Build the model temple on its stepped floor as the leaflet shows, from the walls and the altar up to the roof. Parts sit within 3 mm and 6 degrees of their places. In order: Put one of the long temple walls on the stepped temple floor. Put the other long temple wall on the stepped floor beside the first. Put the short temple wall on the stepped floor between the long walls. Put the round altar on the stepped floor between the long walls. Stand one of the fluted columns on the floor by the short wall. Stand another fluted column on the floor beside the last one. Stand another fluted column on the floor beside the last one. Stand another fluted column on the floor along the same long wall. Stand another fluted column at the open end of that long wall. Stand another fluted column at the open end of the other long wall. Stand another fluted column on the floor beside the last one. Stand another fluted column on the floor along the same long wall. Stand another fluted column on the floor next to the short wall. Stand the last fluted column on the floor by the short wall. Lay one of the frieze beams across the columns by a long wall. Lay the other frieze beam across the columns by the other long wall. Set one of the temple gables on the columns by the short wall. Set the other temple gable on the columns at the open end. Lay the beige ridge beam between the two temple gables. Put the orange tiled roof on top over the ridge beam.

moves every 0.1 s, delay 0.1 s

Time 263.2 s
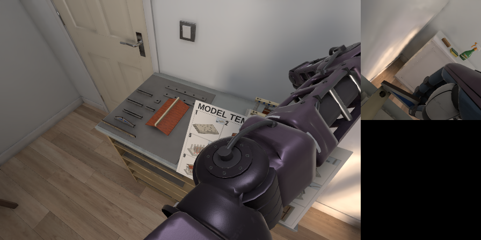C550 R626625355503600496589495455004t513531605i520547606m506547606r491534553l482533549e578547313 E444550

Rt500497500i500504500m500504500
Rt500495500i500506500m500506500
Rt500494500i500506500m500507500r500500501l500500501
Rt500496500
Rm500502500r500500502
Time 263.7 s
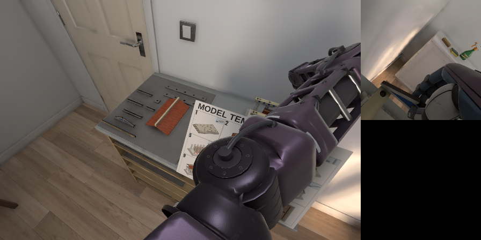C550 R626626355503600496589495455014t513526605i520553606m506553606r491534554l482533549e578547314 E444550

hold
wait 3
R498496499
R498491499l501500501
R499486499
R497482499
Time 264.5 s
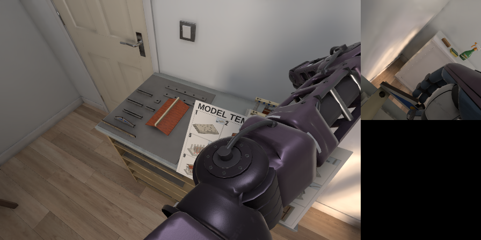C550 R625624355503600496589495455018t513524605i520554606m506555606r491534555l482533550e578546313 E444550

R487476500501497502500e500479494
R474472502503494503500e499469489
R460475504505490505500e500468485
R449483506506487507500
R444491507506484508500
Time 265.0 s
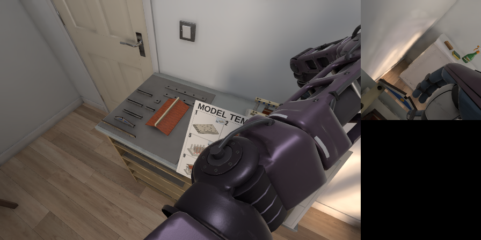C550 R616613356500600500593500462018t513524605i520554606m506555606r491534556l482533550e578534308 E444550

R443496508505483509500
R442500509505483510500
R441502510504483510500
R440505510503483510500
R441506510502483509500
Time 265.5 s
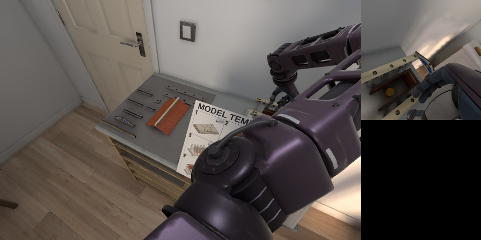C550 R587611361484598507598517491018t513524605i520554606m506555606r491534556l482533550e578527303 E444550

R441508511502484509500
R441508511501485509500
R442509510500486508500e496516517
R443510510500487507500
R442511510500487507500
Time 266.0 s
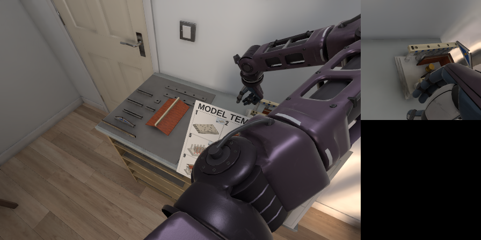C550 R558615366468595502593531519018t513524605i520554606m506555606r491534556l482533550e577531309 E444550

R441512510499487507500
R442512510499488506500
R442512510499488505500
R443512510499488504500
R443513509499488503500
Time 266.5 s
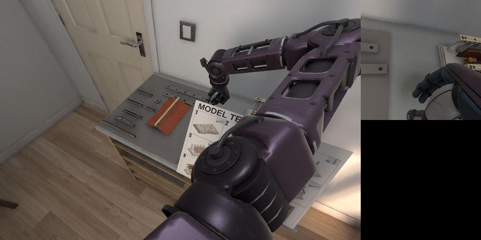C550 R528621371459591492583541538018t513524605i520554606m506555606r491534556l482533550e570542322 E444550

R442513508499488502500
R441513507499488501500
R442513507500488500500
R442513506501488499500
R440513505501489498500e455531518
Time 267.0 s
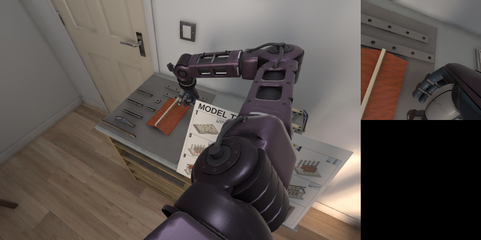C550 R499627375459589481572544554018t513524605i520554606m506555606r491534556l482533550e554559335 E444550

R441513504502490497500e450522516
R440512503503490496500e443513515
R441511501504490494500e441506511
R440510499506490493500e437501507
R441509497508490491500e433498502
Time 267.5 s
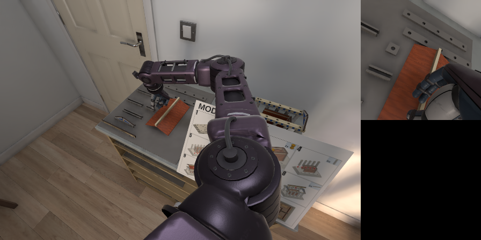C550 R468634378470592476563538568018t513524605i520554606m506555606r491534556l482533550e527569343 E444550

R443508495510490490500e432498496
R446507494512490489500e434499489
R450506491513490489500e437500484
R457506490512491490500e443503481
R467506490510493492500e456503481
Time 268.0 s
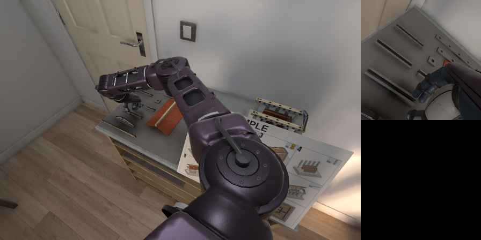C550 R441639376491599489554514583018t513524605i520554606m506555606r491534556l482533550e493569340 E444550

R477506491508494494500e468501483
R489503495505497497500
R497501497
hold
hold
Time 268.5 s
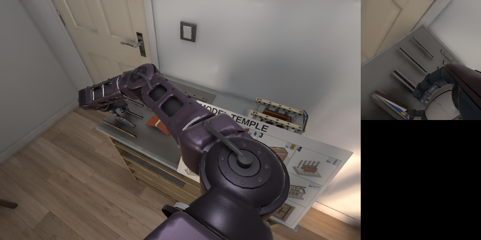C550 R430642374501600500547500588018t513524605i520554606m506555606r491534556l482533550e479570334 E444550

hold
hold
hold
R502499498
hold
R502499499
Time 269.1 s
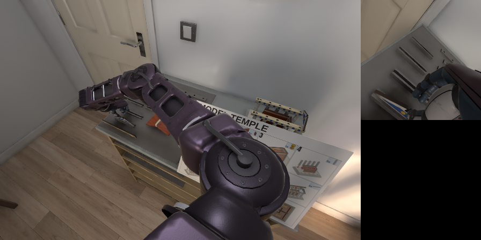C550 R431642373500600500547500588018t513524605i520554606m506555606r491534556l482533550e479570334 E444550

hold
hold
R500508498
R501516498501500500500t500502499i500499499m500498499e492505495
R500520498t500504499i500498499m500497499r500500499l500500499
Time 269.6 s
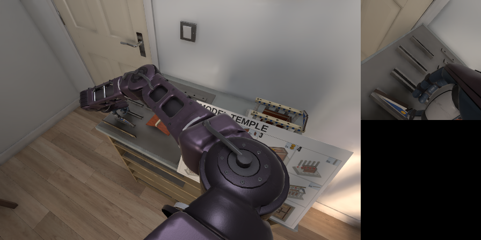C550 R431644373500600500547500588018t513524605i520554606m506555606r491534556l482533550e479570334 E444550

R500517499t500505500i500495500m500494500r501500500l500500499
R500513499i500497500l500499500
R501507499t500503500i500496500m500495500l500500501
Rt500504500i500495500m500494499r499500500
Rt500504500m500494499r499500500
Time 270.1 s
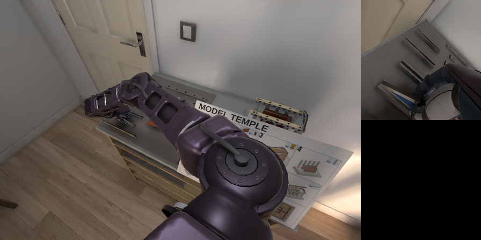C550 R431651374500600500547499588007t513530604i520549605m506548606r492534556l482532550e476574331 E444550

Rt500499500i500495500m500499500
R500499499i500495500
Rt500504499i500499500m499497499r500500499l500500499
R500498499l500500498
R500495498i499501499r500500498
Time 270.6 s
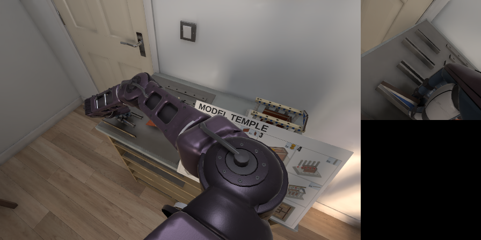C550 R431651374500600501547499588004t513529605i520545606m505545606r491534555l482533550e476575331 E444550

R500491499t500504499m500498499
R501487499
R507482500499502502500e511482510
R518476502496505504500e522473517
R530474505494508507500t500503499e536473523
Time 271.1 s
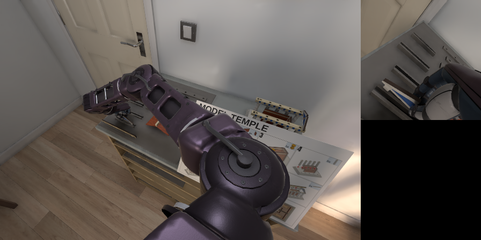C550 R433645374498600500549501587004t513530605i520547605m506546606r491533554l482533549e478570333 E444550

R540476506492510509500e549478524
R547480506492513510500e555482521
R550481506492515511500e560484516
R552484505493515511500e562489512
R555485505494516511500
